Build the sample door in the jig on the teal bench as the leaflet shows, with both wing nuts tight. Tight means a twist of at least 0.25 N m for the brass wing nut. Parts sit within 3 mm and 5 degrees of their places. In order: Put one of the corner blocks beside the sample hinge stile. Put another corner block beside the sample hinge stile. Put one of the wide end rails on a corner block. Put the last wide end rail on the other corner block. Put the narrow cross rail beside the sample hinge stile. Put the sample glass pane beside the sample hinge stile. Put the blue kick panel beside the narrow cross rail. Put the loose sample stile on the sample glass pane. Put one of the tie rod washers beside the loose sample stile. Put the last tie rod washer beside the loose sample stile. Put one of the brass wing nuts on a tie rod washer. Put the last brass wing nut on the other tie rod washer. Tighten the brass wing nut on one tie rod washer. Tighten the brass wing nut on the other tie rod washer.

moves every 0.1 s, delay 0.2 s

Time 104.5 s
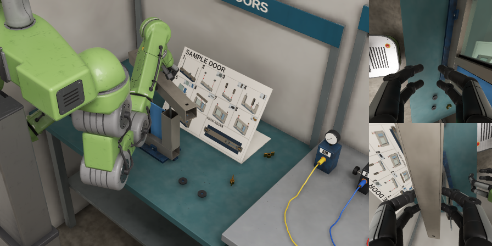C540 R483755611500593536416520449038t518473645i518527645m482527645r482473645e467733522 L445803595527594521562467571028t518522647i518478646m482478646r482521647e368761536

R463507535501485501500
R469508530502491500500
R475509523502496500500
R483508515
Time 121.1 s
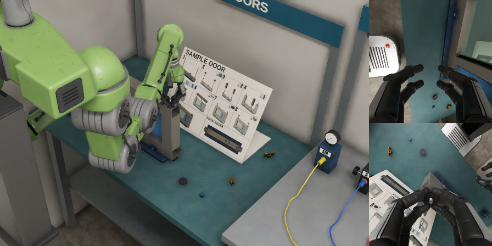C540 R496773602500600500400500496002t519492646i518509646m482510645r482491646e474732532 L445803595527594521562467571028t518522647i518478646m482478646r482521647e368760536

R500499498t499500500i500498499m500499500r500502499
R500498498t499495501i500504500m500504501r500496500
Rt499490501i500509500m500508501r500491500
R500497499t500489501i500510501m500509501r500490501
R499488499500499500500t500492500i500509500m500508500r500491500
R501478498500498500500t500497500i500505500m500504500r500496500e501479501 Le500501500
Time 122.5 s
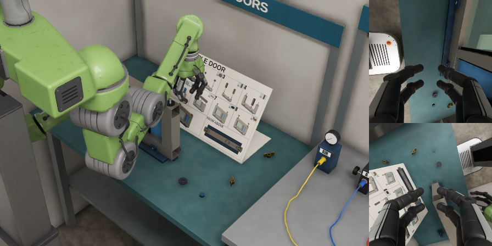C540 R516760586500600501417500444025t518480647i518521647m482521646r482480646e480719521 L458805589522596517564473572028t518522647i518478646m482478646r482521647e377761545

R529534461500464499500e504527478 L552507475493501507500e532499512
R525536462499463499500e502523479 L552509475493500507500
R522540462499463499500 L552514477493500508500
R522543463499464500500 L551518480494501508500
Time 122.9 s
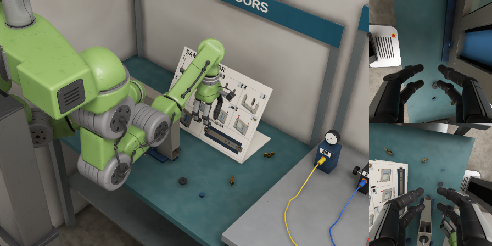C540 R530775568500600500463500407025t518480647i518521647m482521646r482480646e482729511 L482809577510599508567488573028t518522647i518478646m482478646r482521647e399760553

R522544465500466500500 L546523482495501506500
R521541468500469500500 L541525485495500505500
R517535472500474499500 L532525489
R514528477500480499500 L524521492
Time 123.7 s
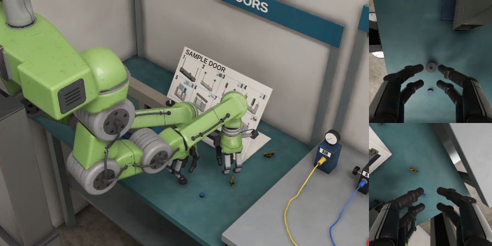C540 R544801548499600500528500404025t518480647i518521647m482521646r482480646e482739501 L507825568499600500568500574028t518522647i518478646m482478646r482521647e431752556

hold
L498500500
hold
hold
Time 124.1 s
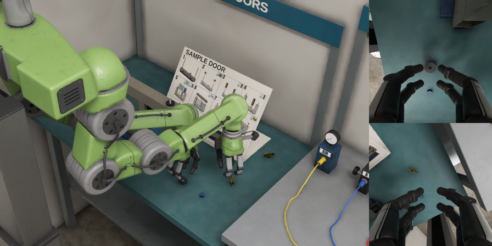C540 R544801548500600500529500404025t518480647i518521647m482521646r482480646e482739501 L507826568500600500568500573028t518522647i518478646m482478646r482521647e431752556

R498499500
R497499501
L498499501
hold
hold
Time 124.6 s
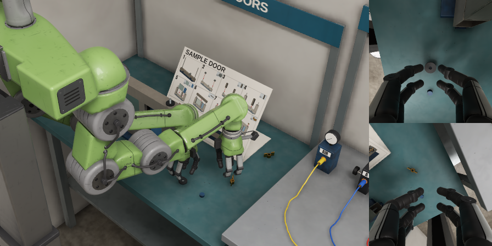C540 R543801548500600500528500404025t518480647i518521647m482521646r482480646e482739501 L507826568500600500568500573028t518522647i518478646m482478646r482521647e431753556

hold
L499509499t500495500i500504500m500504500r500495500
L499519499
L498522500500499500500t500495500i500504500m500504500r500495500
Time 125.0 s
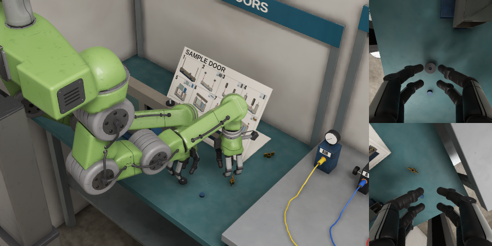C540 R543801548500600500528500404025t518480647i518521647m482521646r482480646e482739501 L507829568500600500568500573024t518519647i518480646m482480646r482519647e431753556

L499517500t500495500i500504500m500504500r500495500
L498512500t500495500i500504500m500504500r500495500
L498508500t500495500i500504500m500504500r500495500
L498504500t500496500i500504500m500504500r500496500
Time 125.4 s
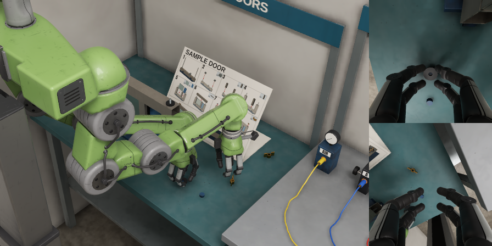C540 R543801548500600500528500404025t518480647i518521647m482521646r482480646e482739501 L507836568499600500568500574013t518513647i518484646m482485646r482514647e433753557

Li500504500m500504500
Lt500499500i500501500m500501500
Lt500495498i500506498m500506498r500493497
Lt500492497i500511496m500511496r500488495
Lt500490496i500513495m500513495r500486494
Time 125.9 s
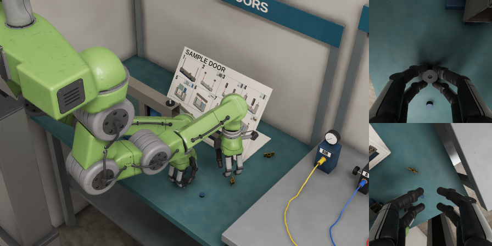C540 R543801548500600500528500404025t518480647i518521647m482521646r482480646e482739501 L507836568500600500568500574008t519510647i518487646m482487646r482511647e433754557

Lm500511495
L499497500t499494497m500509496
L499488500t499496498i500508497m500507497r500493497
L499476500t499497499i500507498m500505498r500494498
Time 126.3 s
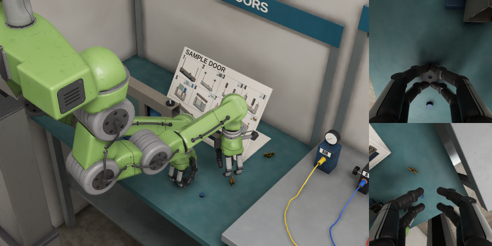C540 R543801548500600500528500404025t518480647i518521647m482521646r482480646e482739501 L507836568500600500568500574000t519507645i518490645m482492645r482506645e433754557

L499463500i500506498r500495498
L498453501t499497499i500506498m500504498
L497446503500500499500t499498499i500505498m500503499r500496499
L497443505t499499499i500503499m500502500r500497499
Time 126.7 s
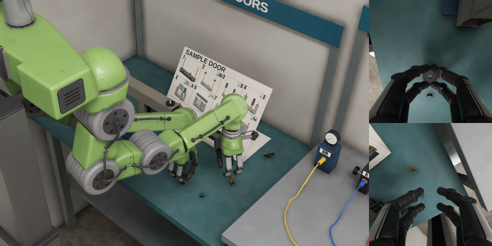C540 R543801548500600500528500404025t518480647i518521647m482521646r482480646e482739501 L507825568500600500568500574002t519508646i518490646m482491645r482507645e430752556

L496442507501500500500i500502499m500501500r500498499
L495442509501500500500t499499500r500499500
L494443512501500499500m500502499r500498499
L492443516501500499500t499497499i500505498m500504498r500495498
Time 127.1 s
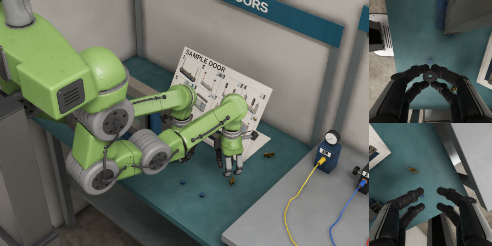C540 R543801548500600500528500404025t518480647i518521647m482521646r482480646e482739501 L505799571503600502568497574003t519508646i518489646m482490646r482508646e428747557

L490446521501500500500t499497499i500504499m500503499r500496499
L488448526501500500500t499498499i500503499m500502499r500498499
L485453532501500500500t499499500i500502500m500501500
L482459538501500499500t499500500i500501500r500499500
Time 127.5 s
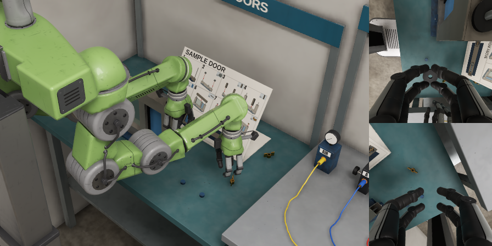C540 R543801548500600500528500404025t518480647i518521647m482521646r482480646e482739501 L502776579505600503568494573003t519508646i518489646m482491646r482508646e428738560

L479467543m500501500
L477474547m500501500r500499500
L475481550m500500499r500500499
L474486551m500500499
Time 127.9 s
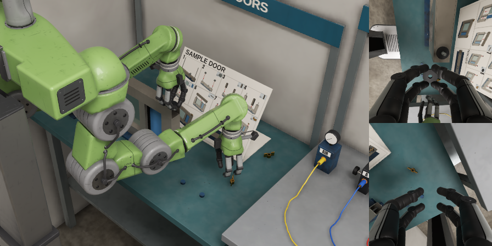C540 R543801548500600500528500404025t518480647i518521647m482521646r482480646e482739501 L496764594506600504568493573004t519509647i518489647m482490646r482508646e425730566

L473489551i500501500
L472490551m500500501r500500501
L470493549500500501500i500503499m500502500r500498500
R499499499 L468495548500500502500t500498499m500503499
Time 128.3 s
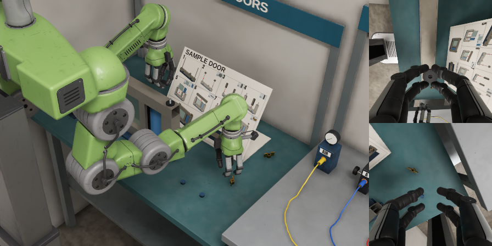C540 R543801548500600500528500404025t518480647i518521647m482521646r482480646e482739501 L484758618506600503568494573004t519509647i518489647m482490646r482509646e422726575

L465497546500499502500t500499499m500502499
L462499544500500502500i500501499r500499499
L459502540499500502500t499500500m500501500r500499500
L456504538t499499500i500502499
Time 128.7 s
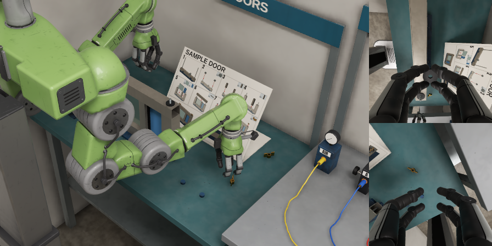C540 R543801548500600500528500404025t518480647i518521647m482521646r482480646e482739501 L470757638503600502568496573004t519509646i518489646m482490646r482508646e419724585

L453507533500500501500t499497499i500505498m500504499r500495498
L451507529500500501500
L450510525499500502500t499498499i500504499m500503499r500497499
L453512522t499499499i500502499m500501499r500498499
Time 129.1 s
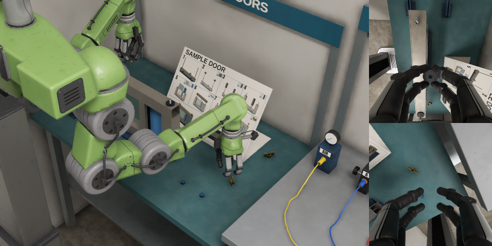C540 R543801548500600500528500404025t518480647i518521647m482521646r482480646e482739501 L454759651502600501568498573003t519509646i518490646m482491646r482508646e412725591

L459514517r500499500
L467514512t499500500i500501500
L479513506t499497499i500504498m500504498r500496498
L488511502t499495498i500508497m500507497r500492496
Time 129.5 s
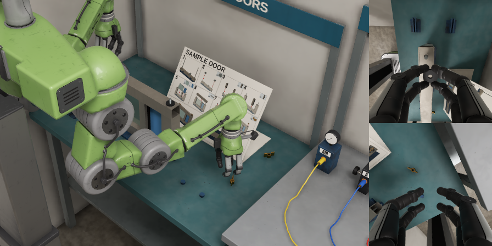C540 R543801548500600500528500404025t518480647i518521647m482521646r482480646e482739501 L436764660501600499568500573004t519509646i518489646m482490646r482508646e405730595

L495506500
Lr500493497
L500499499
hold
